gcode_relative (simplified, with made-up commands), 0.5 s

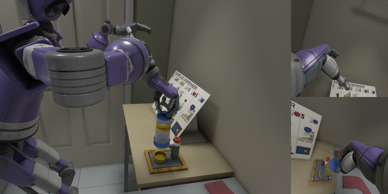R 432 -351 231, -1 1 -100, 75 -66 -1, 12, tips 15 33 124, 24 60 125, 6 60 125, -11 44 55. L 563 139 452, 37 -83 -42, -85 -11 -52, 96, tips 15 12 123, 21 -106 124, 4 -106 125, -13 -107 122. Base. Camera 102 -815 532, 43 81 -40, 89 -45 6

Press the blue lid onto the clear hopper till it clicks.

T1 G91 G1 X0.6 Y0.0 Z-7.4 A0.0 B0.0 C0.0 S0.0
